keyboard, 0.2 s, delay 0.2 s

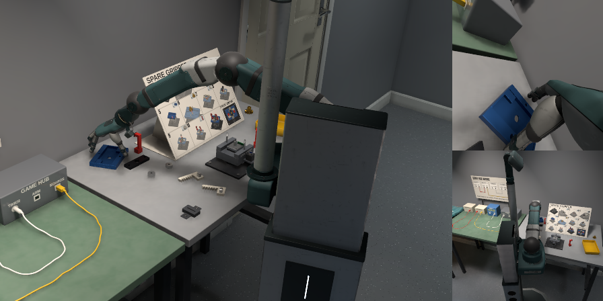R -340 984 1719, 2 98 18, -98 -1 18, 96, tips 16 -12 123, 21 105 124, 4 106 125. Base. Camera 1017, 3 49 87, 100 -6 0

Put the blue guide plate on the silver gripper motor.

> f3 s2
